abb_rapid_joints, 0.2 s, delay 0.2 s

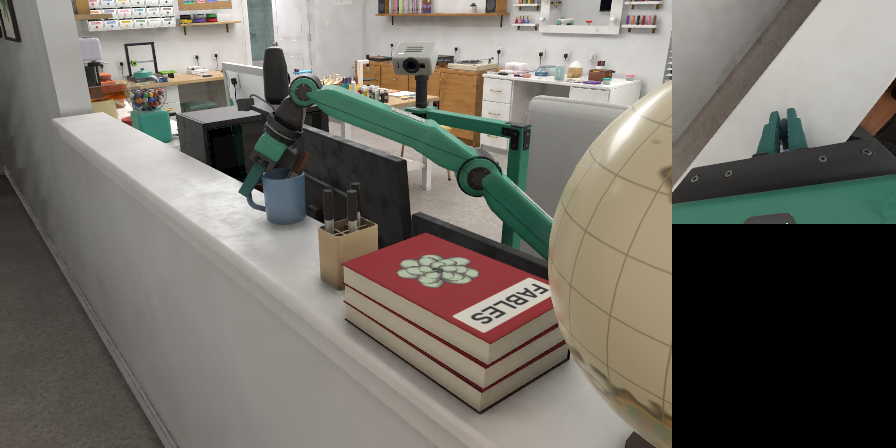R joints 41 40 28 78 0, 509 -436 62, 43 -37 -83, -65 -76 0, 11. Camera 950 501 389, -53 -77 -37, -82 58 -4
MoveAbsJ [40.6,40.3,27.7,77.7,-0.2], vmax, fine, tool0;
g_MoveTo 10.8;

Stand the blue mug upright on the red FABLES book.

MoveAbsJ [40.5,37.7,29.4,78.6,-0.1], vmax, fine, tool0;
g_MoveTo 0.2;
